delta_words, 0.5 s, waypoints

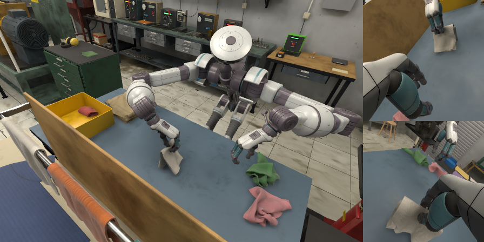R -23 700 689, 4 100 -2, 94 -4 -35, 3, tips 23 48 152, 30 73 155, 6 71 154. L 322 661 601, 0 100 0, 95 0 31, 46, tips 21 -25 153, 30 -91 155, 6 -91 154. Base. Camera 825, 3 61 79, 100 -5 0

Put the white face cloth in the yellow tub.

R left 18 up 52 away 6 tipaway 1 cw 4 tipleft 1 close 3t502523491i499480492m501492496 L right 0 open 1t500500500i500500500m500500500 B500500500
